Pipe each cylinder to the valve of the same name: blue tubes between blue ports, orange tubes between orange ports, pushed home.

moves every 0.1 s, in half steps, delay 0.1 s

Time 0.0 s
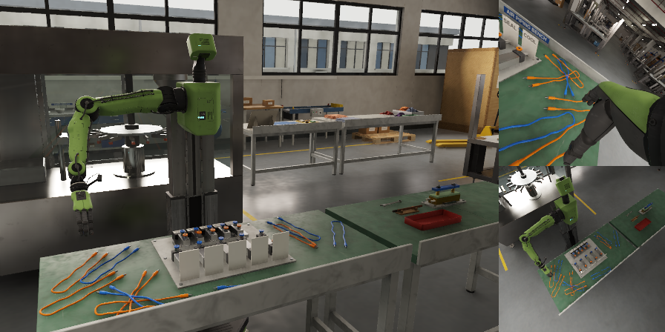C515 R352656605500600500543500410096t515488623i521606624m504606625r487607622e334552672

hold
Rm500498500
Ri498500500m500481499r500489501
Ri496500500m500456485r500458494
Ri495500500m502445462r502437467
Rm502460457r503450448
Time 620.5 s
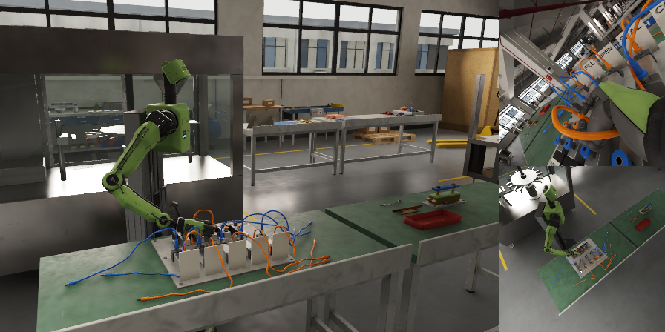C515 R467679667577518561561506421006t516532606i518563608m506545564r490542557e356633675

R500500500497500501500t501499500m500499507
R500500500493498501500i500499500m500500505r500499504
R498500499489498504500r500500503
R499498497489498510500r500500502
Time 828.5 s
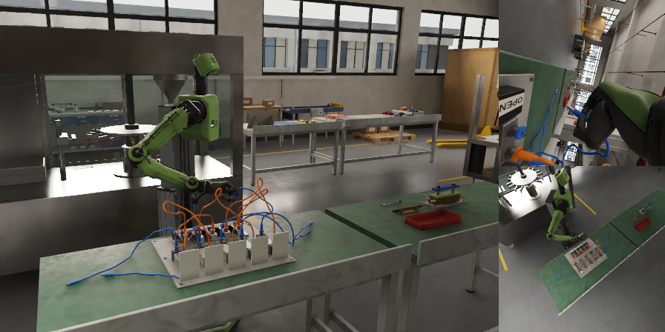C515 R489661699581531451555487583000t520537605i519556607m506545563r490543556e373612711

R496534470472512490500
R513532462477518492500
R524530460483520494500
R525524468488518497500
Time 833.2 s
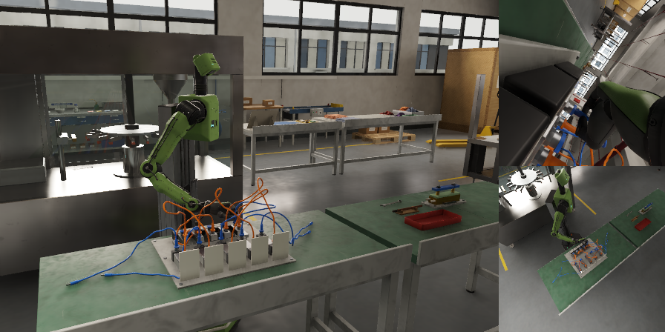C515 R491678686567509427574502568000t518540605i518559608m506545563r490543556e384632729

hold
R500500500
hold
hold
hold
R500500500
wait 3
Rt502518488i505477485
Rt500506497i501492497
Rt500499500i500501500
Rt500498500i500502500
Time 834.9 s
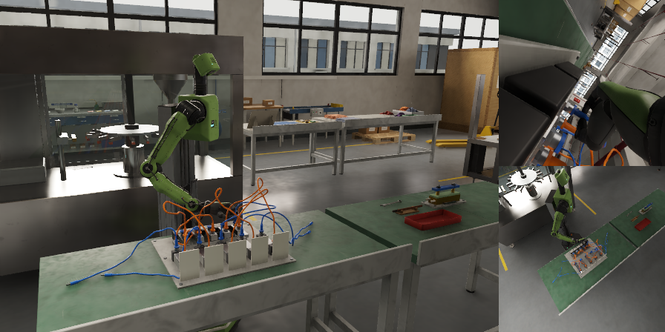C515 R491678686567509426574502567004t517534604i518563608m506545564r490543556e384633730

Rm500499507r500498507
Rm500500506r500500505
R497498503t500499500i500499500r500500504
R487490510499494502500
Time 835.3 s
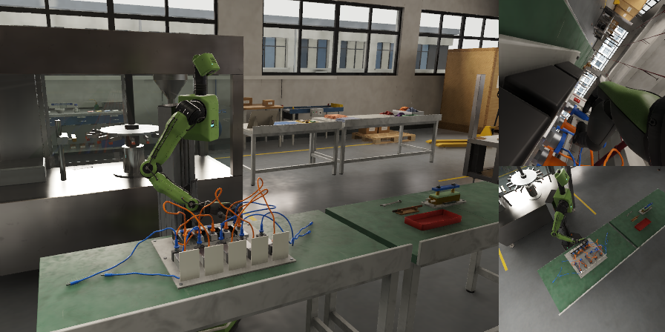C515 R491678686567509426574502567010t517530606i517566608m506543572r490540564e384633730

R479482517499490502500
R475468522496484500500m500500501
R475456522493476497500
R480452520489474495500
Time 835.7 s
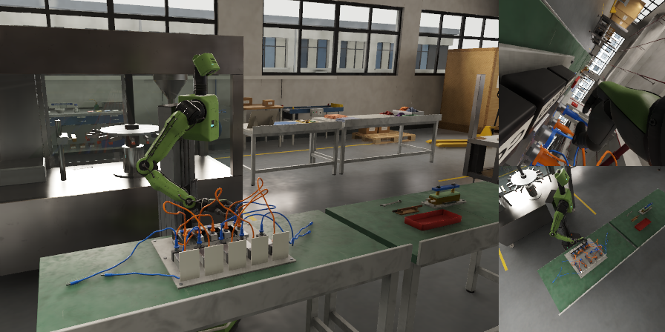C515 R487673691574508433567504574010t517529606i517565608m506543574r490540566e376625724

R486452516487472494500
R488452512488472492500
R491456509488472492500
R495460506489476491500
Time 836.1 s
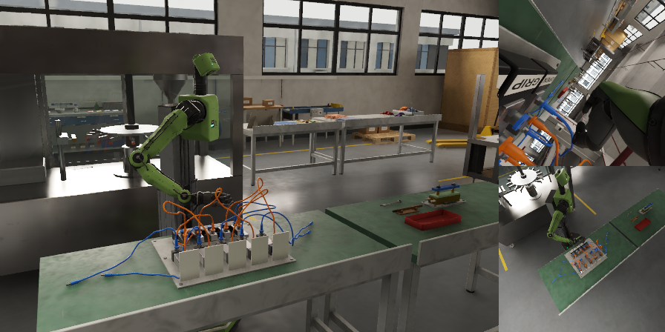C515 R484663694585500448552508585010t517529606i517565608m506543574r490540566e373617716

R497466503491480491500
R497476501492484492500
R497484501495490496500
R499492502
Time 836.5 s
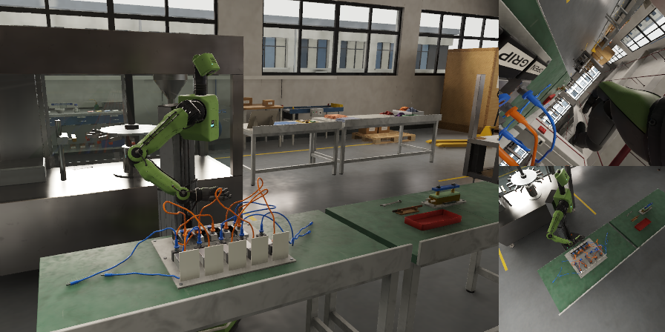C515 R483656696592492463538512592010t517529606i517565608m506543574r490540566e374610707

R499498502498498499500
hold
R500500500
hold
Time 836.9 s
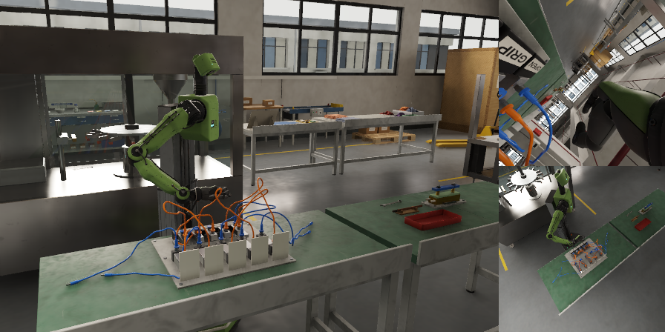C515 R483654696593490465536513592010t517529606i517565608m506543574r490540566e374609706

hold
hold
R503500499
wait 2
R500500500502500501500t500501500i500499500
R501500503507500503500
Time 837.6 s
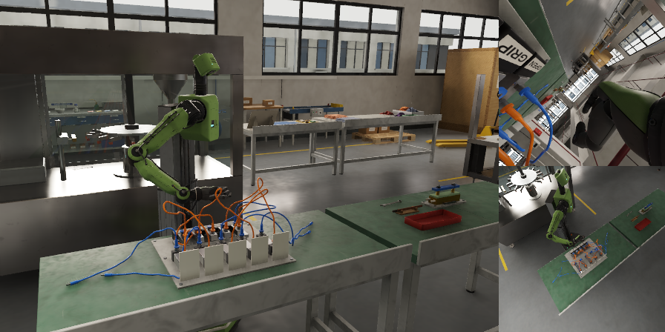C515 R484654696593491465536512592010t517529606i517565608m506543574r490540566e374609706

R502500505515498507500
R503498508523496512500
R504496511528494515500
R506498511529496518500
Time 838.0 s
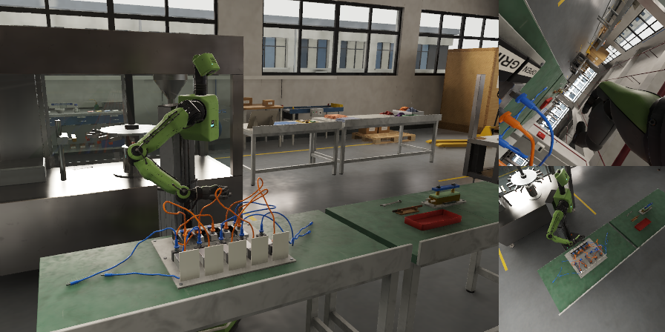C515 R484655697594502466534502594009t517530606i518564608m506543574r490540566e375606704

R506498511529496518500
R506496511529496518500
R504498511529498518500
R504498511529498518500
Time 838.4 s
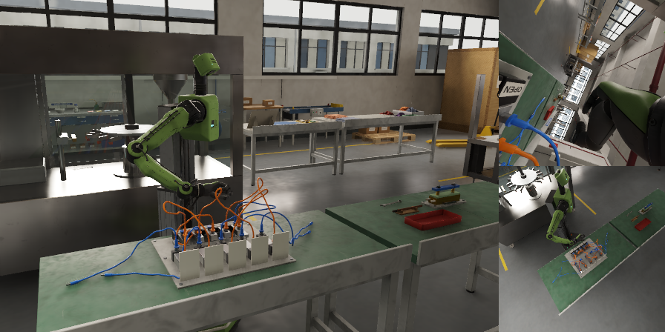C515 R485655699594519471532487594009t517530606i518564608m506543574r490540566e375603700

R503496512530500520500
R505496513530500520500
R505498513529500518500
R503498512529502518500
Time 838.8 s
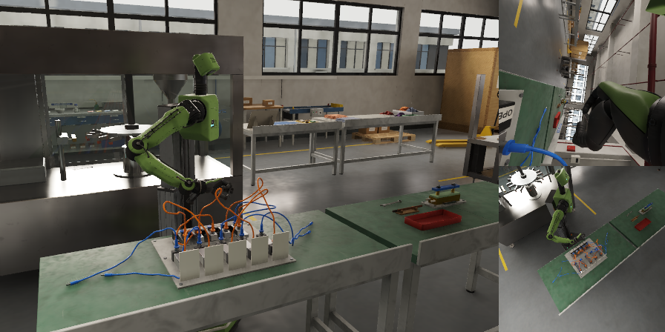C515 R486655702589541479535469588009t517530606i518564608m506543574r490540566e377599696

R502496516530504516500
R501496518530506516500
R502496521531506514500
R501496522532506512500
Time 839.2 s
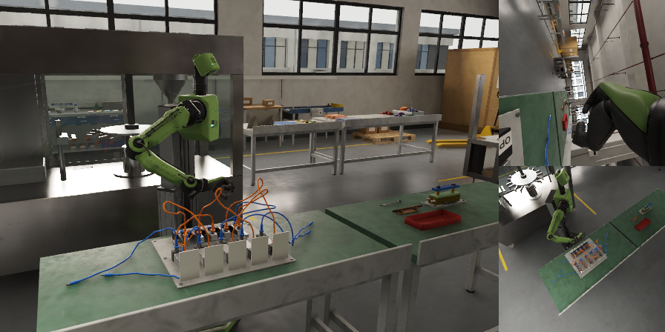C515 R486655706583554486542456579009t517530606i518564608m506543574r490540566e377598695

R499496526531508509500
R498496523529508509500
R498498519525506507500
R500498515518506504500
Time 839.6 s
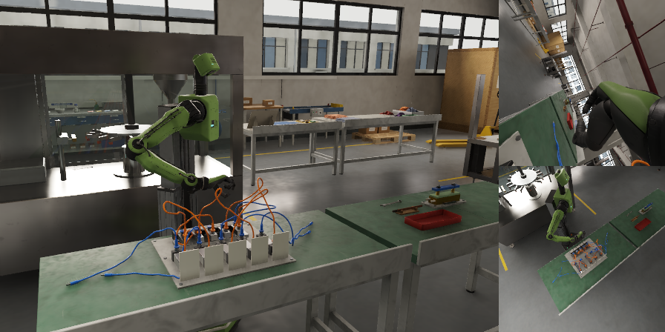C515 R486655711578562495550442564009t517530606i518564608m506543574r490540566e376599697

R500498511512504503500
R499498506508502501500
hold
R500500500500500500500
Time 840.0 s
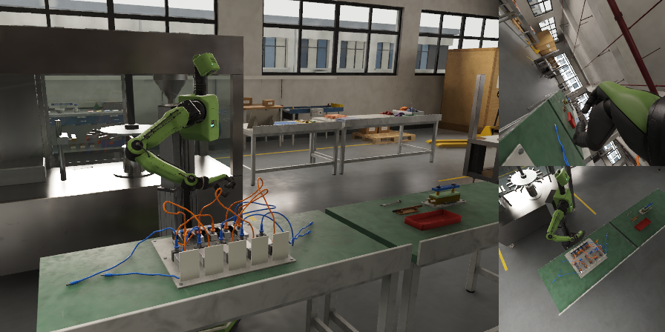C515 R486654714577564500553437556009t517530606i518564608m506543574r490540566e375601699

hold
hold
B501500505
B503500515
B505500527
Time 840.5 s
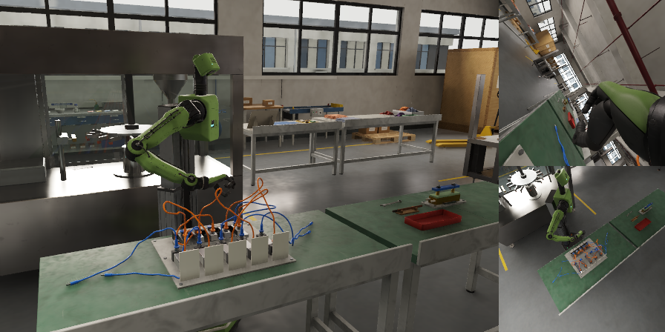C515 R486654714577564500553437557009t517530606i518564608m506543574r490540566e376601698

B506500537
B508500546
B510500554
B511501562
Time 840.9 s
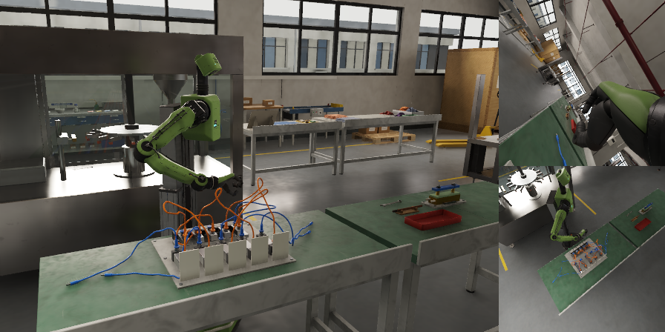C515 R497654720576564508547437562009t517530606i518564608m506543574r490540566e389601693

B512501568
B512501572
R501498503 B513501575
B514501578
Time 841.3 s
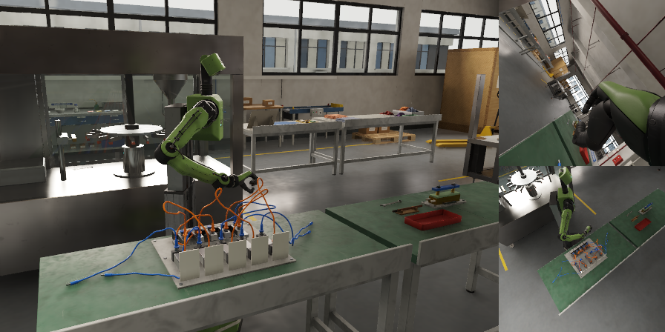C515 R520654736572564526531437571009t517530606i518564608m506543574r490540566e425601684

B514501579
B514501578
B513501575
B513501571
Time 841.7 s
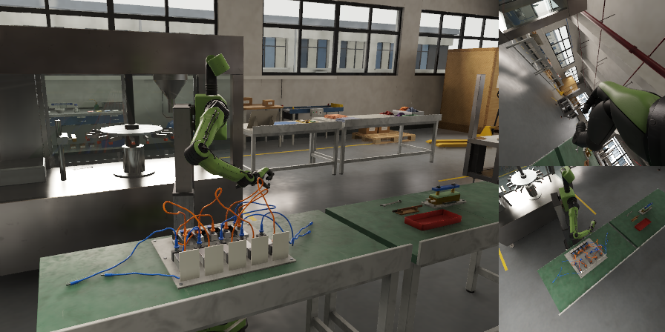C515 R537654755565564540515437576009t517530606i518564608m506543574r490540566e451601684

B512501566
B511501559
R500500500 B509501551
B507501543
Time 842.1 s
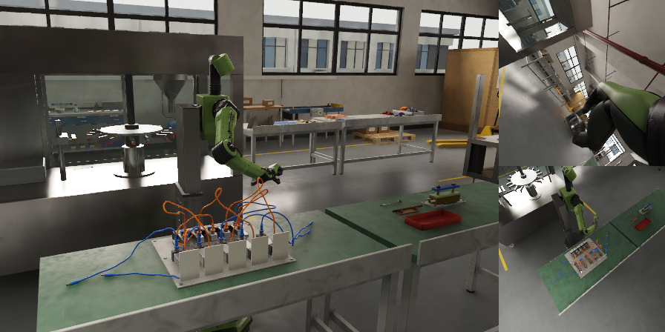C515 R550654779554564554498437577009t517530606i518564608m506543574r490540566e485601692

B506501533
B504500523
R498500499 B502500513
hold
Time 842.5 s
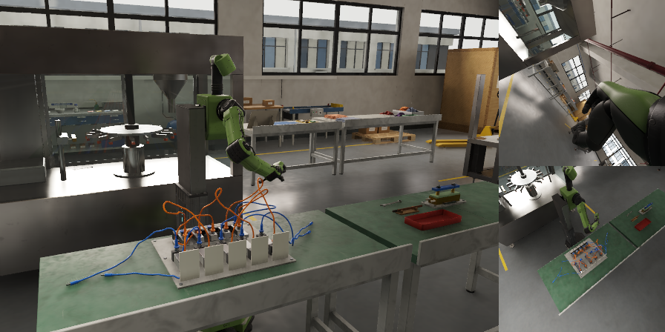C515 R554654790549564558491437577009t517530606i518564608m506543574r490540566e494601696

hold
hold
R500500500
hold
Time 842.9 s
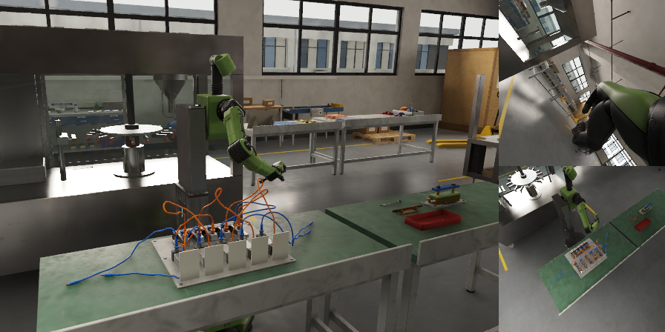C515 R553654790549564559491437577009t517530606i518564608m506543574r490540566e494601696

hold
R500500500
hold
hold
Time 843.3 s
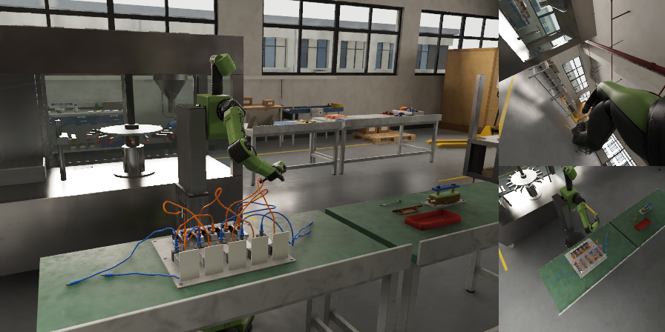C515 R554654790549564559491437577009t517530606i518564608m506543574r490540566e494601696

R508504486501494507500
R516506468502490514500
R526508452501486522500
R530504437499484528500
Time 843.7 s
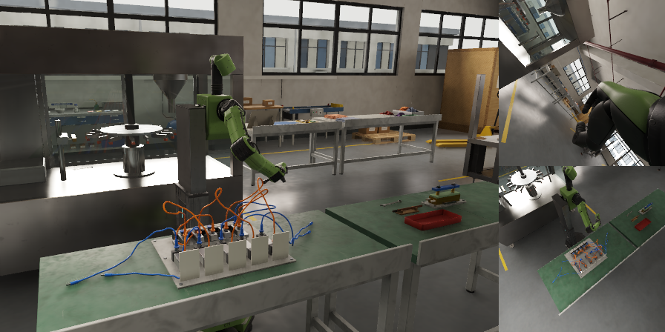C515 R556656785541567562492435576009t517530606i518564608m506543574r490540566e498598695

R532502429496486533500
R531500426495490535500
R526498426493494534500
R524498426489498535500
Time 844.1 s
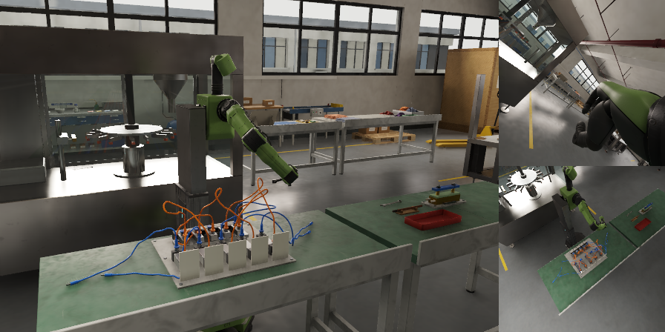C515 R562656767514577562502437577009t517530606i518564608m506543574r490540566e512585694

R524500426487502534500
R524500427487506534500
R523500429486508531500
R522500431484512530500
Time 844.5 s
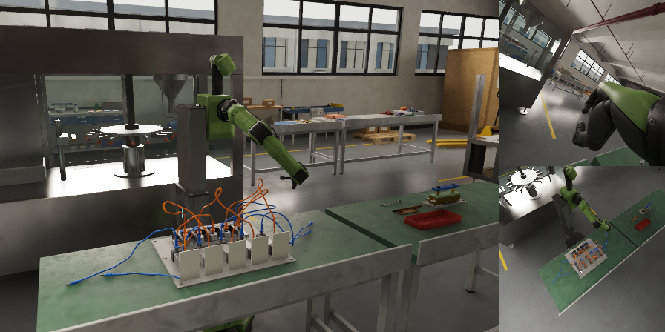C515 R566656753497583556518445582009t517530606i518564608m506543574r490540566e518579695

R522502431484516530500
R521502433485518528500
R520502435484518526500
R520504436483520523500
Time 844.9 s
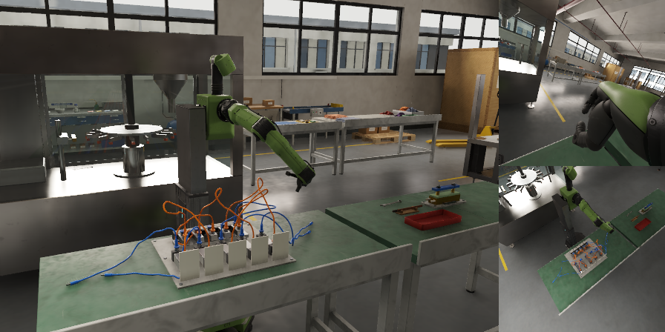C515 R571657735483587546541463584009t517530606i518564608m506543574r490540566e522574696

R519506438483524523500
R517508442484526521500
R515510447485526519500
R513514451486528518500
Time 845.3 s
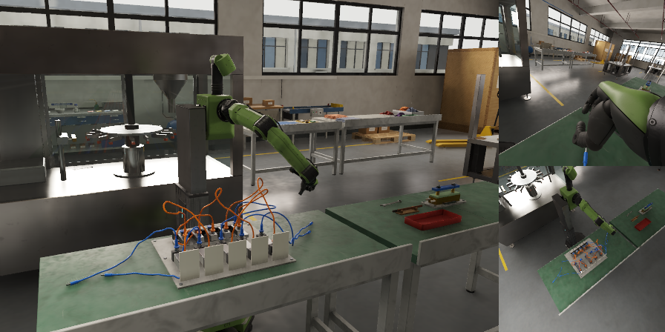C515 R574659722476588540561481577009t517530606i518564608m506543574r490540566e524573697

R512518453487530514500
R509520456490530513500
R507524459490532513500
R506528463490534513500
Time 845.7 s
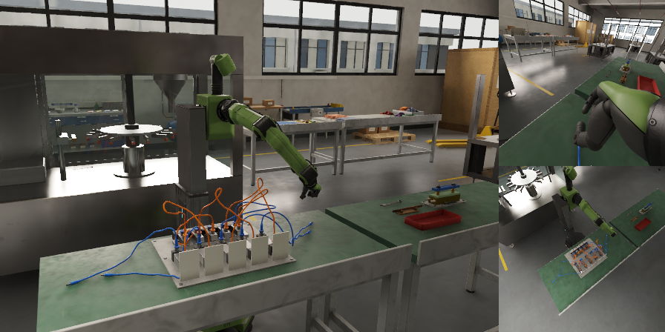C515 R576662713475589539577493564009t517530606i518564608m506543574r490540566e523573696

R505530465491534511500
R504530467491534509500
R502532470492534508500
R501534472493534506500
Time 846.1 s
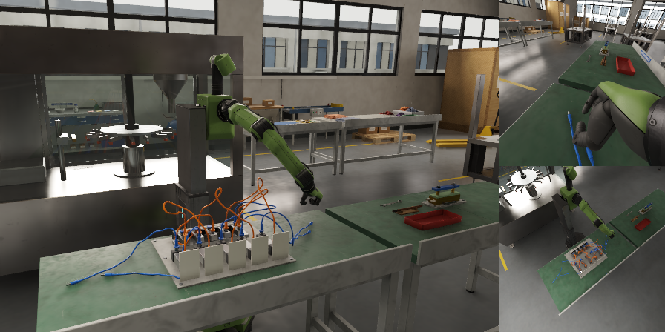C515 R577670705479590539592505539009t517530606i518564608m506543574r490540566e519576695

R498536475493534506500
R499536478493534506500
R499536478494536504500
R498534479495536502500
